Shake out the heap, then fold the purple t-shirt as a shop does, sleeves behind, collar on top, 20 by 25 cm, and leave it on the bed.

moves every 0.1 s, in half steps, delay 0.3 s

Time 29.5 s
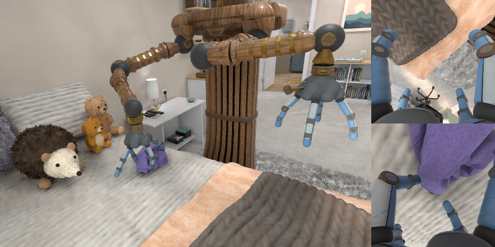C522 R437642481500600501579500438080t500450679i646500657m500550679r354500657e404541575 L601580418500600500420500559195t500610679i610500679m500390679r390500679e517521478

R499516503
R501506502
hold
hold
hold
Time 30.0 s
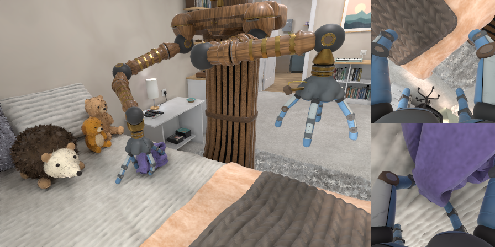C522 R437650481500600500579500438080t500450679i646500657m500550679r354500657e405545574 L601580418500600500420500559195t500610679i610500679m500390679r390500679e517521478

Rt500503500m500498500
Rt500505500m500495500
hold
Rt500505500m500495500
Rt500505500m500495500
Rt500505500
Rt500505500m500495500
Rt500505500m500495500
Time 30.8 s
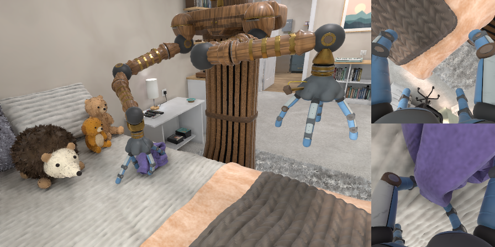C522 R437650481500600500579500438070t500455679i646500657m500545679r354500657e405545574 L601580418500600500420500559195t500610679i610500679m500390679r390500679e517521478

Rt500505500
Rt500505500m500495500
Rt500505500m500495500
Rt500505500m500495500
Rt500505500m500495500
